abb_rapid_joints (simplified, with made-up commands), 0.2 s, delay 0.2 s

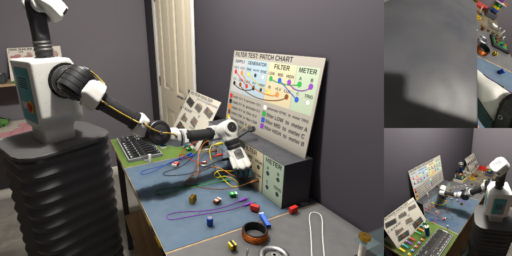R joints 40 21 41 -14 -82 113, 518 -535 38, 27 3 -96, -50 -85 -17, 0, tips 14 36 105, 19 56 108, 6 45 62, -10 43 55, -22 42 51. Torso joints 446. Base. Camera -435 -1139 637, 68 66 -32, 68 -73 -3
MoveAbsJ [40.4,21.1,41.5,-13.9,-81.9,113.2], v10, fine, tool0;
g_MoveTo 0.0;
Set_thumb [13.7,36.0,105.0];
Set_index [18.7,56.2,107.9];
Set_middle [6.5,45.1,62.4];
Set_ring [-10.4,43.4,55.4];
Set_little [-22.2,42.2,50.6];
Set_torso [445.7];
Set_base [0.0,0.0,0.0];

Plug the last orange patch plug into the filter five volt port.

MoveAbsJ [39.5,21.3,43.3,-13.7,-83.2,112.9], v40, fine, tool0;
g_MoveTo 12.4;
Set_thumb [15.3,26.0,105.7];
Set_index [17.5,66.6,107.4];
Set_middle [6.5,44.1,66.9];
Set_ring [-9.9,41.4,58.4];
Set_little [-21.7,40.2,52.6];
Set_base [0.1,0.0,0.0];
